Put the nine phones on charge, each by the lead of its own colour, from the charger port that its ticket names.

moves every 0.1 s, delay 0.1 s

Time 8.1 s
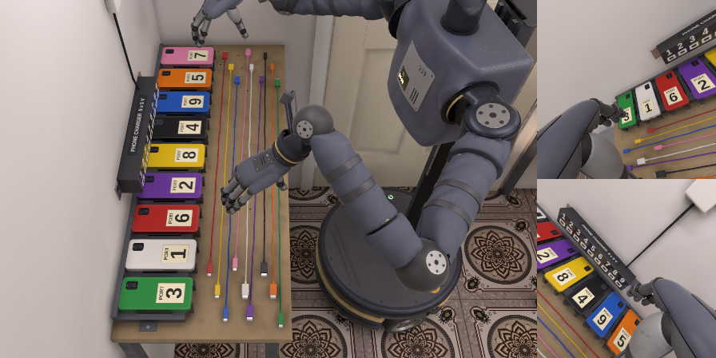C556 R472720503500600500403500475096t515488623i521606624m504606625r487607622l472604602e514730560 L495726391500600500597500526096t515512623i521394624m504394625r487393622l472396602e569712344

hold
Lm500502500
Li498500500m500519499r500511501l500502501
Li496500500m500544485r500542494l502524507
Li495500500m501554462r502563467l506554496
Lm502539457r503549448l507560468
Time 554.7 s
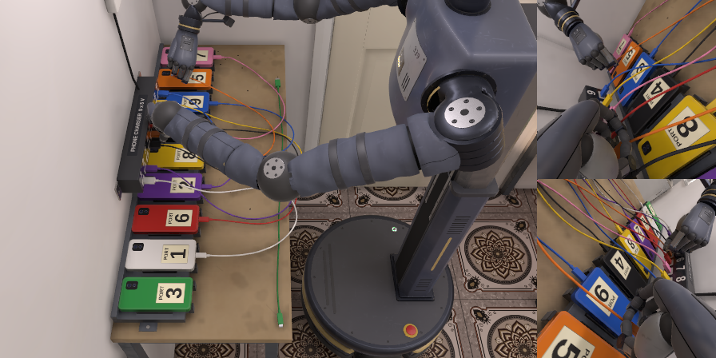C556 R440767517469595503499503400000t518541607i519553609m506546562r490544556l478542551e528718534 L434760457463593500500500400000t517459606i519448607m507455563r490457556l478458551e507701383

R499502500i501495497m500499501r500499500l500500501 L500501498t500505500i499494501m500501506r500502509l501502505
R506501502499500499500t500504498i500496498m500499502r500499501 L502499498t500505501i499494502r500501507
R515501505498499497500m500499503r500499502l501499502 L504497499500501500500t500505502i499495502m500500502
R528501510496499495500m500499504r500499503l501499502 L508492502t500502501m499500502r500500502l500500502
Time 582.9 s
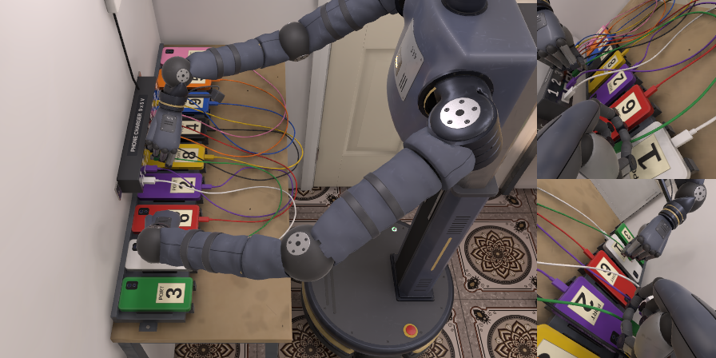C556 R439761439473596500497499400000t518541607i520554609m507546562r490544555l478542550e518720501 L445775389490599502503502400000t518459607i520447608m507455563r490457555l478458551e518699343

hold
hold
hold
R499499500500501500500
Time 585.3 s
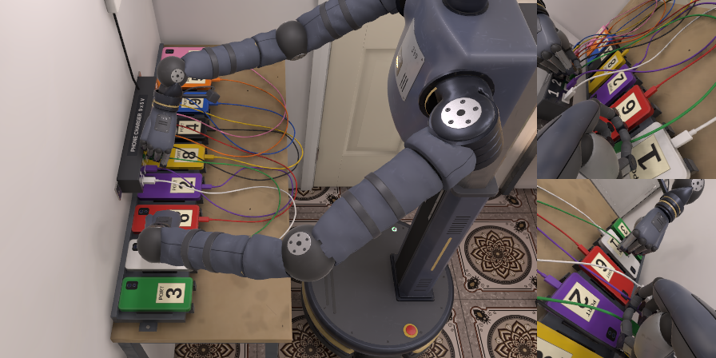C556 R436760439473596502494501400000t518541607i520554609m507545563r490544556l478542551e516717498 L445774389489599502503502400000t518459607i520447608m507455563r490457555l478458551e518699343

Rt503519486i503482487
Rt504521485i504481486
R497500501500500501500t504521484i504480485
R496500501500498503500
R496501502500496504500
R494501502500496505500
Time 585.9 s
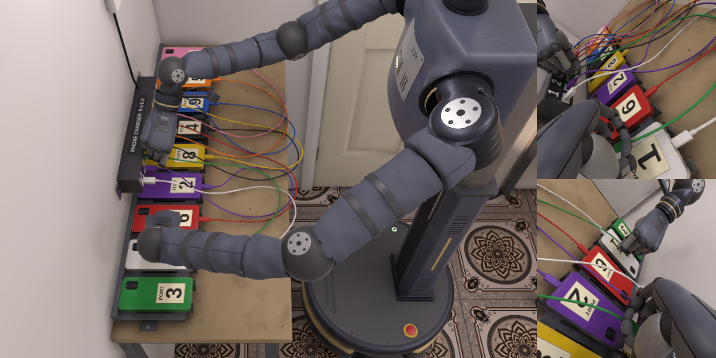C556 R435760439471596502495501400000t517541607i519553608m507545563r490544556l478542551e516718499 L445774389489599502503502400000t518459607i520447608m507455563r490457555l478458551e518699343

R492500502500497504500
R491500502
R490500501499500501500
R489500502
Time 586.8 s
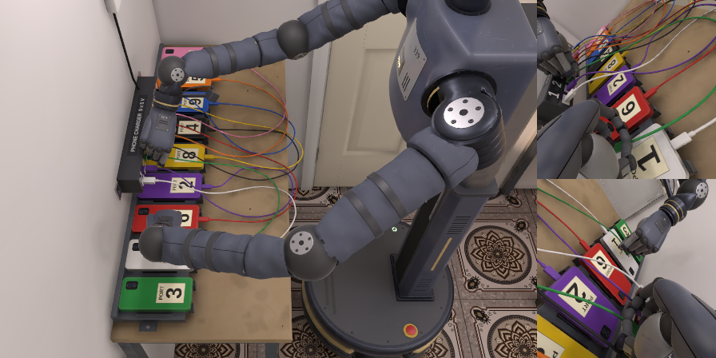C556 R434760439466594500501500400000t518541606i519553608m507545563r490544556l478542551e516717498 L446774389489599502503502400000t518459607i520447608m507455563r490457555l478458551e518699343

R495501502t501510493i501491493m500499505r500500503l501498502 Lt500493496i500507496
R498501502t500499499i500501499m500498508r500496506l501499505 Lt500495497i500505497
R502501502t499495500i498505500m500500506r500496506l501498505 L499501499t501497498i501503498m500501501r500501502l501501501
R505500502t497494500i495505500m499500506r500498506l500499503 L505499495502500499500m500501503r500501503l501501502
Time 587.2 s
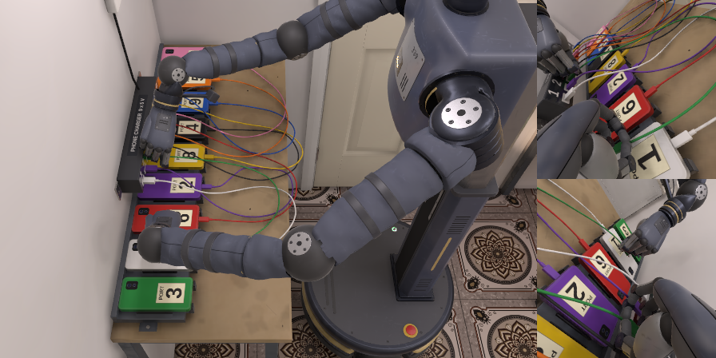C556 R434760439466594500500500400000t520541606i523554608m507543567r490542559l479541553e516718499 L445775389489599502503502400000t517460607i519447608m507455563r490457555l478458551e518699343

R505497501i497504501m499500505r500500504l500500502 L513497489504499499500m500501504r500501503l501501503
R508492497t500498500i498502500m500500502r500500502l500500502 L524496480508498499500r500501503l501501502
R510487492499500501500i499500500m500500501r500500502 L534495472512497498500t500496498
R511486481496499504500i500499500l500500502 L539493467514496497500m500500501e538501461
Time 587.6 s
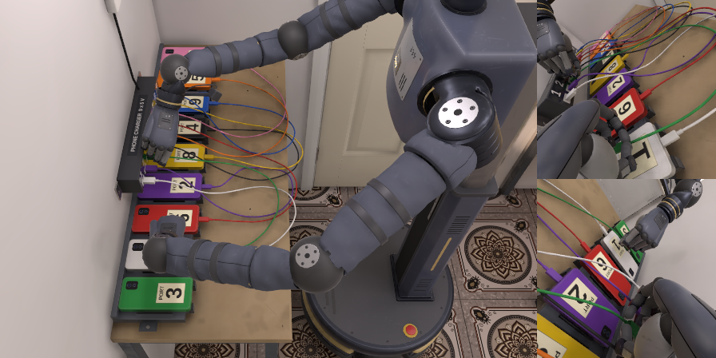C556 R436758440466594500500500400001t517535606i518559608m506543574r490540565l478540557e517719501 L451774384491599508505508400000t518460607i519447608m507456567r490458559l478459554e523700336

R510486470493499506500l500500501 L540494466514496497500l500500501e539499465
R510489460491499508500 L537498467514497497500e536502474
R509494454490499509500l501499501 L531504469514497497500e529507484
R506504454490499510500 L518515472513497498500
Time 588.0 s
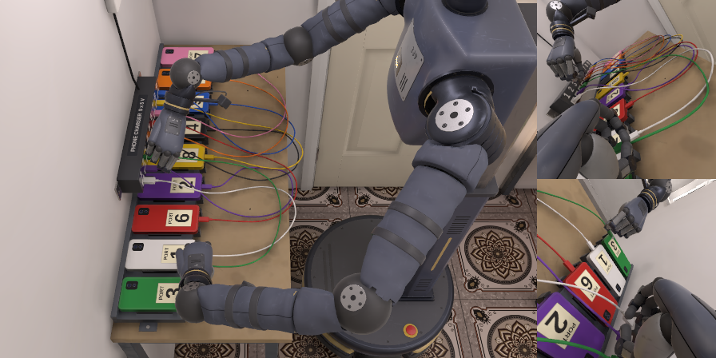C556 R440752427458590491502491400001t518535606i518559608m506543574r490540567l478540559e521723499 L468771370494596528511528405000t518460607i519447608m507456567r490459560l478460555e540700321

R503513455490498510500e509509479 L506524476510497498500
R499524457491498509500e502501483 L496525484507498498500e489524522
R496531460491499508500e496494484 L491521492504499499500e484522526
R495534464491499507500e495492479 L492514498e486514521
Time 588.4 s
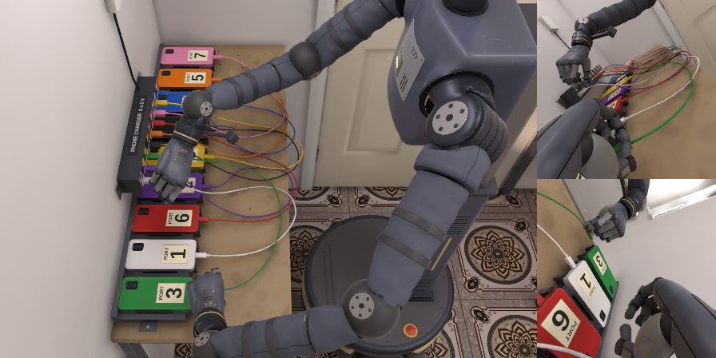C556 R441757406446581477506477403001t518535606i518559608m506543574r490540567l479539560e524726490 L472779360494590543516543411000t518460607i519447608m507456567r490459560l478460555e542708324

R496531467492499507500e497491470 L494507500e490507513
R497523475495500506500e500492470
R498515484497500504500e502494476
R499507493498500502500e501497487
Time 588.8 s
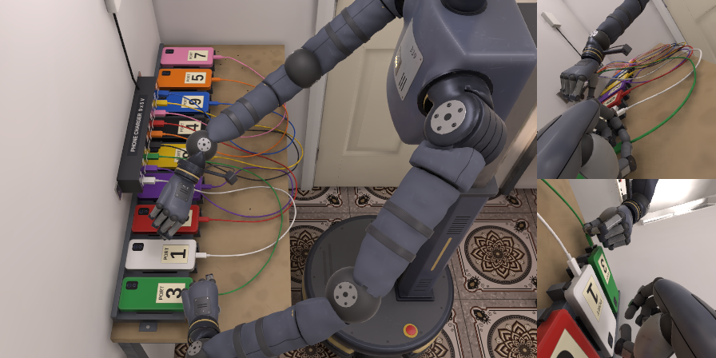C556 R439770391439573468510468406001t518535606i518559608m506543574r490540567l479539560e523723478 L469783360495590544516544412000t518460607i519447608m507456567r490459560l478460555e538713330

hold
hold
R500500501 L500500501
hold
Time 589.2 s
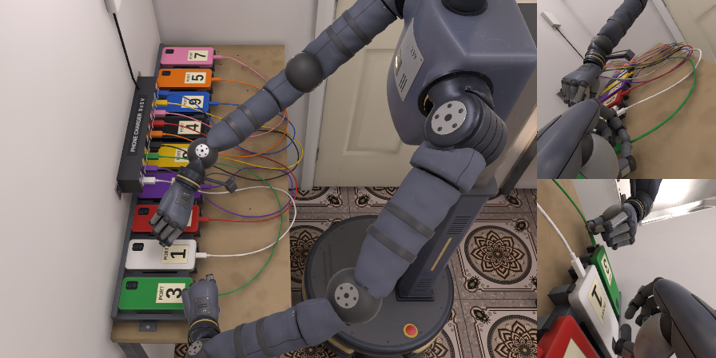C556 R439772389438571467511466406001t518535606i518559608m506543574r490540567l479539560e523722475 L469783360495590544516544412000t518460607i519447608m507456567r490459560l478460555e538712330

Lt500495497i500505497m500500501r500500501
Lt501491495i501508495r499500500
Lt502487492i503512492m500500499r500500499l501500499
L500499501497501500500t502486491i503513491m500500497r500499497l500499498
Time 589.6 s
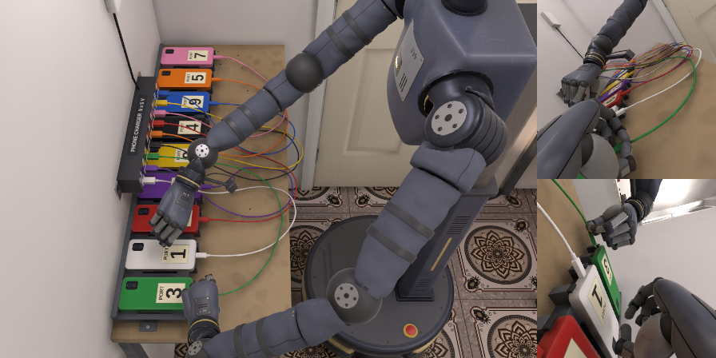C556 R439772389438571467511466406001t518535606i518559608m506543574r490540567l479539560e523722475 L469783360495590544516544412000t517460607i519447608m507456568r490459561l478460555e538713330

L499499501494501500500i503513492
L499499500491502500500m500500497r500499497l500499498
L499499500488502501500m500499498l500499498
L498498501486502501500m500499498
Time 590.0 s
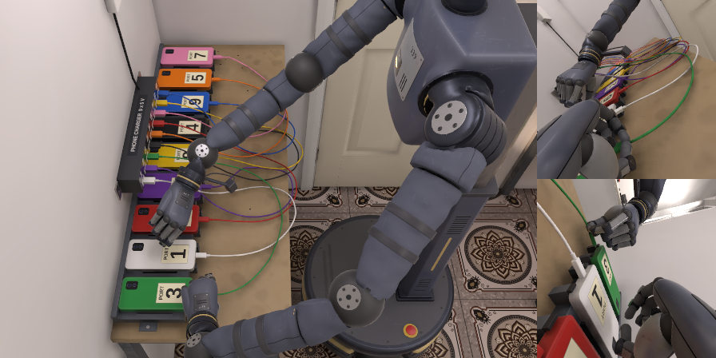C556 R439772389438571467511466406001t518535606i518559608m506543574r490540567l479539560e523722475 L469783359495593536514536408000t517459607i519447608m507456565r490458558l478459553e539711328

L499498501486503500500
L499499502489502500500
L499499501493501501500
L500500500496501501500r500499499
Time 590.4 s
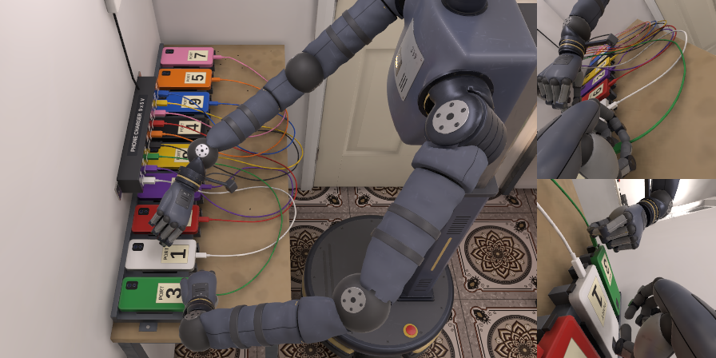C556 R439772389438571467511466406001t518535606i518559608m506543574r490540567l479539560e523722475 L468783359496598517511518402000t517459607i519447608m507455563r490458556l478458551e539706324

hold
L500499500
hold
hold
L499500500
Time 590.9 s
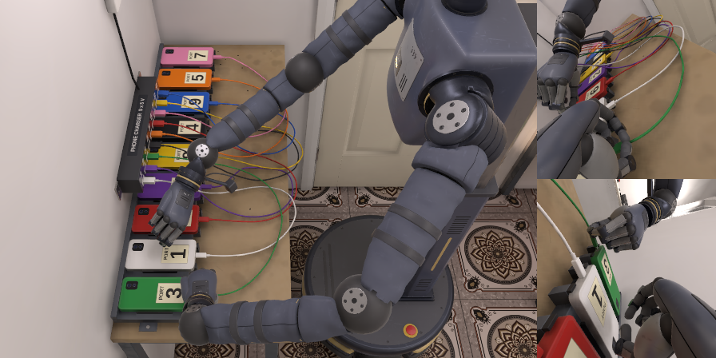C556 R439772389438571467511466406001t518535606i518559608m506543574r490540567l479539560e523722475 L468783359495599514510514402000t517459607i519447608m507455563r490457556l478458551e540705323

L498500500
L497500501
L497500501
L496499500
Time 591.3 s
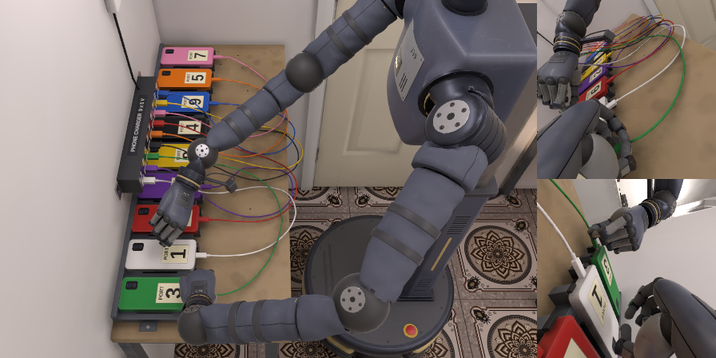C556 R439772389438571467511466406001t518535606i518559608m506543574r490540567l479539560e523722475 L467783359495599514510514402000t517459607i519447608m507455563r490457556l478458551e539706324

L496499500t502485491i503514491
L496500500t503482488i504516488
L495500500t503480486i504518486
Lt504478483i505520484
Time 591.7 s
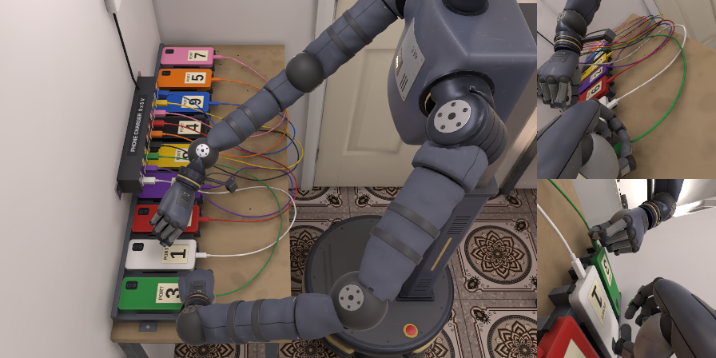C556 R439772389438571467511466406001t518535606i518559608m506543574r490540567l479539560e523722475 L467783359495599514510514402000t518459607i519447608m507455563r490457556l478458551e538706325

Lt504476481i505522482
Lt505474479i506523480
hold
Li506523480
L496499500498500500500
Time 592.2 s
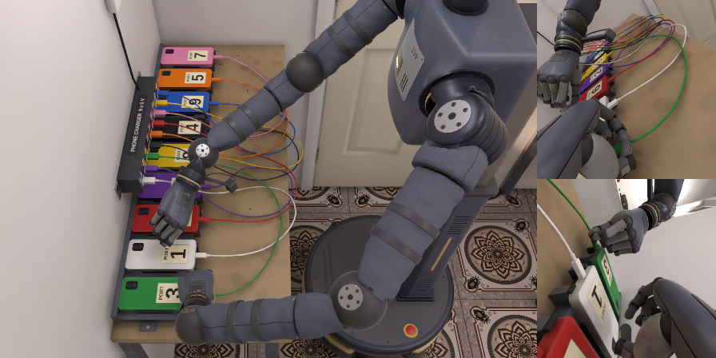C556 R439772389438571467511466406001t518535606i518559608m506543574r490540567l479539560e523722475 L467783359495599514510514402000t518459607i519448608m507455563r490457556l478458551e538706325

L495499500496500500500
L493499500497499500500
L491499500498499500500
L490499500
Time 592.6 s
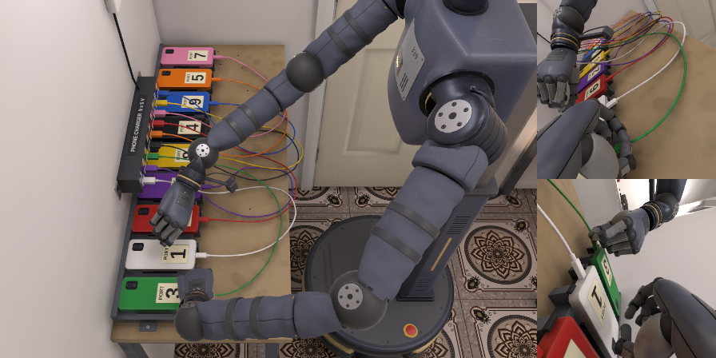C556 R439772389438571467511466406001t518535606i518559608m506543574r490540567l479539560e523722475 L466783359495599511510511401000t518459607i519448608m507455563r490457556l478458551e538705325

L489500500499500500500
L490500500
L489498499
hold
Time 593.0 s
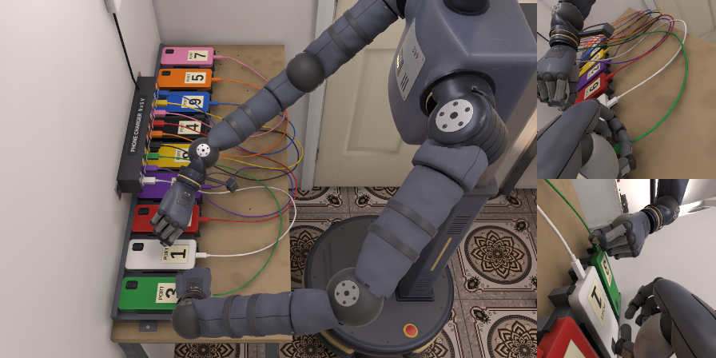C556 R439771389438571467511466406001t518535606i518559608m506543574r490540567l479539560e523722475 L465783359496600509509509401000t518459607i519448608m507455563r490457556l478458551e536705326

hold
R500499506500501499500 L492499499
R504495513500503498500e495505534 L495499499t503481485i504517486m500501502r500501502l501501501
R510493521500504496500e495505546 L497499499t500494495i501505495m500501506r500501503l501502505
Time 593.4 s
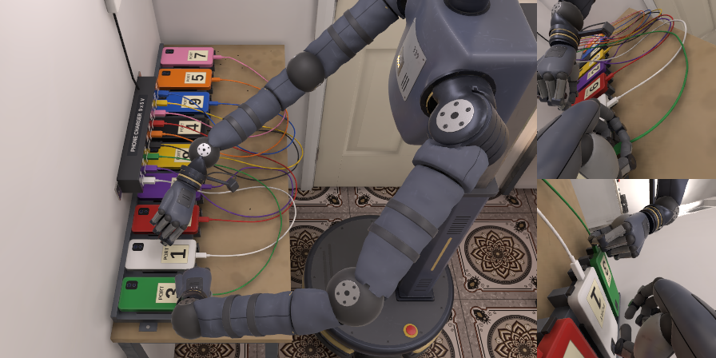C556 R440771390438571468510466406001t518535606i518559608m506543574r490540567l479539560e523723477 L465783359495599509509509401000t518459607i519448608m507455563r490457556l478458551e536705326

R514490525499505494500e500507546 L498500500t500504499i500495499m499501510r500502508
R517487528499506494500e508512542 L500499500t499505500i499494500r500501505
R521484533500507493500e518518540 L502497499t499505501i499494501m500500505l500500502
R523481539500509492500 L504495499t499504501m500500502r500500502l500500502
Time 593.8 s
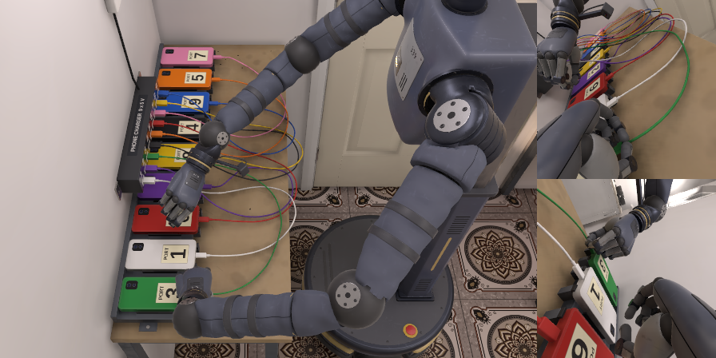C556 R445767401440575472501466406001t518535606i518559608m506543574r490540567l479539560e523726497 L465783359495599509510509401000t518462606i519444607m506457572r490459562l479460556e537705325

R523479543500510492500 L508490500t500501500e507490490
R524480543500510492500 L512482501i500501500r500500502l500500502
R524482543499510491500 L514472501500499500500
R523485542499511491500 L515469503500497499500r500501501
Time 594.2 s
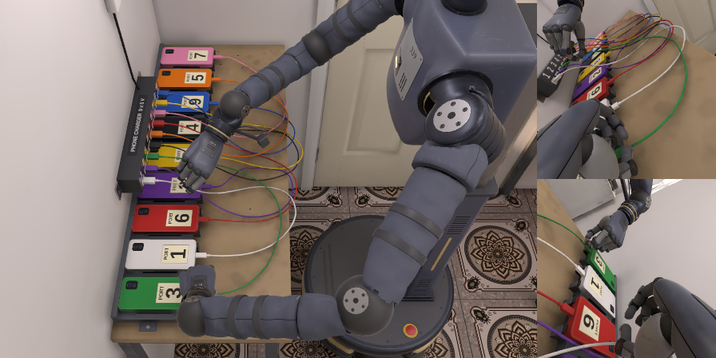C556 R456758419446582480484467407001t518535606i518559608m506543574r490540567l479539560e535734512 L468778359495599509510509401001t517465606i518441608m506457574r490459564l478460558e541701321

R523489541500512490500 L516471507500493499500r500501501l501501501
R523493541500513488500 L516476511499489499500
R522495541500514487500 L515483514499485498500
R522496541500514488500 L514487516499483498500
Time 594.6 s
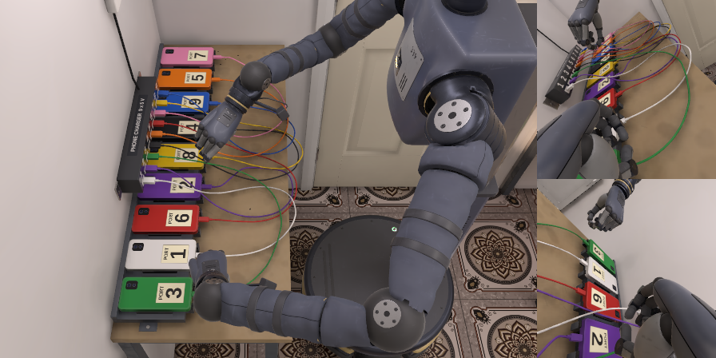C556 R467753438456589488463470412001t518535606i518559608m506543574r490540567l479539560e546737524 L475766362495600507520508402000t517465606i518442608m506457574r490460566l479461560e550693312

R522497541500514488500 L514489517499483498500
R522497541500514487500t500494501i499506500 L514488517499482498500
R522497541500514487500t499486501i498514500e520498519 L514488517499482498500
R522497541500514487500t498484502i498517500e521497519 L514489517499482498500t500506500i499494500
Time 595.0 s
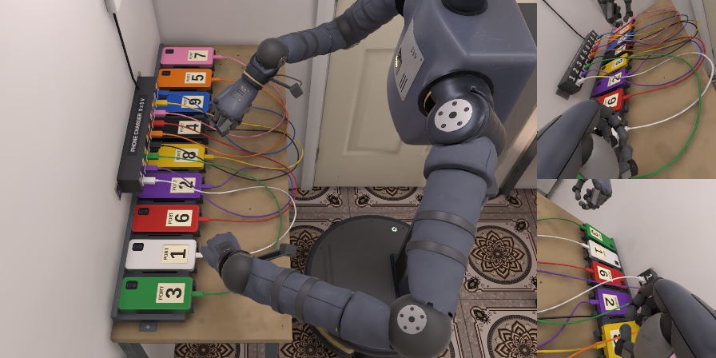C556 R477752456471595495440478423003t518534606i518560608m506543574r490540567l479539560e555737533 L482761369496600504545505411000t517465606i518442608m506457574r490460566l479461560e556688308

R523497542500514487500t498488500 L514489518500482499500t499514501i498485500
R522497541500513488500 L514488518500482499500t498517502i498483500
R521497539500513488500 L514489517499482498500t498512500
R518498535500512489500 L513489517499483498500
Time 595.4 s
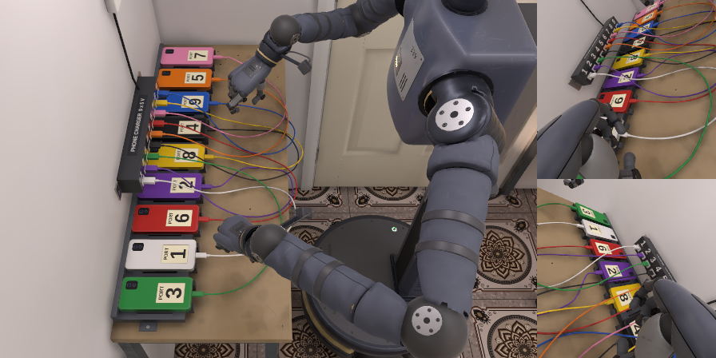C556 R488750474487599499422490438027t516518607i516577608m506543574r490540567l479539560e565734543 L488755377497600502567504426020t516477607i517428608m506457574r490460566l479461560e560684306

R513499526500509492500 L512489516499483498500t501502499e496499501
R508499516500505495500 L510490514499484498500t501501500e494501502
R504500507500502497500 L507493510499489499500
R501500502 L505496506500493499500
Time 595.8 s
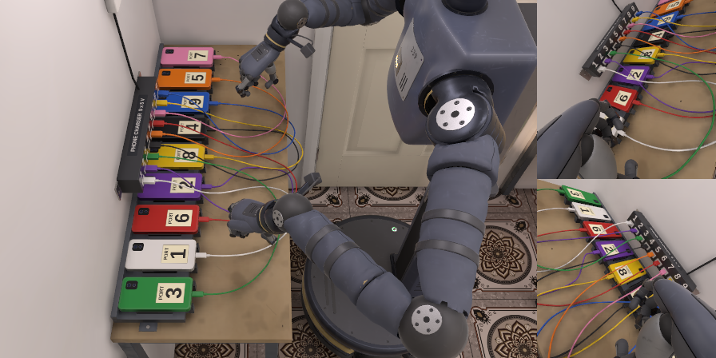C556 R495750486499600500414499449028t516517607i516577608m506543574r490540567l479539560e570731549 L494751384500600500583500445028t516483607i516423608m506457574r490460566l479461560e559684306

hold
L501500501500499500500
hold
hold
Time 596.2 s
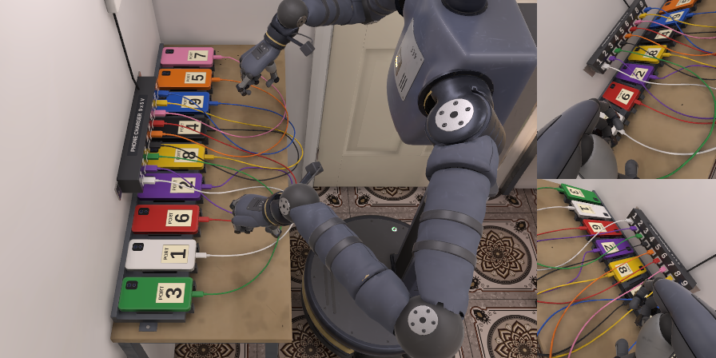C556 R495750487500600500414500450028t516517607i516577608m506543574r490540567l479539560e571730549 L495750385500600500587500451028t516483607i516423608m506457574r490460566l479461560e559685306

hold
hold
hold
hold
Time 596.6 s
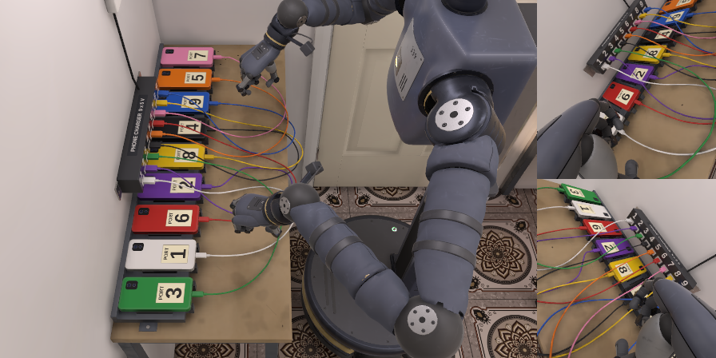C556 R495750487500600500414500449028t516517607i516577608m506543574r490540567l479539560e570730549 L495750385500600500587500451028t516483607i516423608m506457574r490460566l479461560e559685306

hold
hold
hold
hold
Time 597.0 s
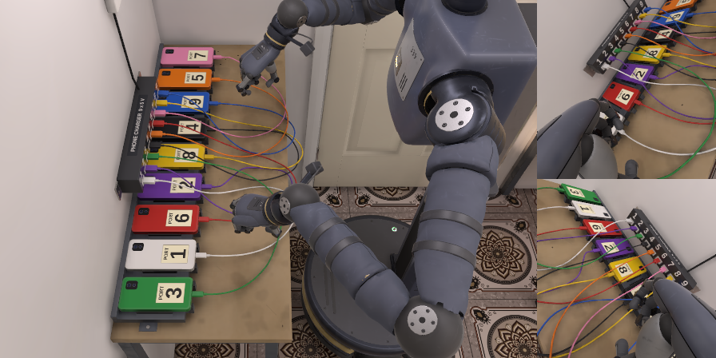C556 R495750487500600500414500449028t516517607i516577608m506543574r490540567l479539560e570730549 L495750385500600500587500450028t516483607i516423608m506457574r490460566l479461560e559685306

done
